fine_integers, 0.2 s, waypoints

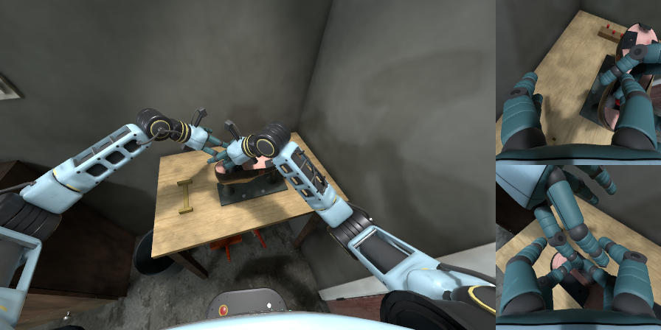R 525 39 202, 47 57 -67, 78 -63 0, 73, tips 19 -53 133, 19 36 133, -19 12 130, -19 -13 130. L 586 66 205, 42 -59 -69, -80 -60 3, 112, tips 19 66 131, 19 -66 131, -19 -66 131, -19 74 127. Base. Head -5 49. Camera 129 -6 599, 66 -5 -75, -8 -100 0
52534,3866,20164,-23404,-11155,-10418,7264,1858,-5264,13320,1857,3620,13329,-1857,1183,13010,-1857,-1269,12979,58580,6620,20463,23261,-11349,9737,11170,1857,6608,13123,1857,-6600,13124,-1857,-6584,13112,-1857,7428,12738,0,0,0,-818,8489

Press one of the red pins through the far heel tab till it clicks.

52715,3886,19925,-23401,-11150,-10404,7239,1858,-5283,13317,1857,3538,13356,-1857,660,12778,-1857,-739,12797,59184,6821,18713,23376,-11575,9887,11170,1857,6681,13145,1857,-6593,13130,-1857,-6639,13104,-1857,6219,13240,1,8,1,-812,8487
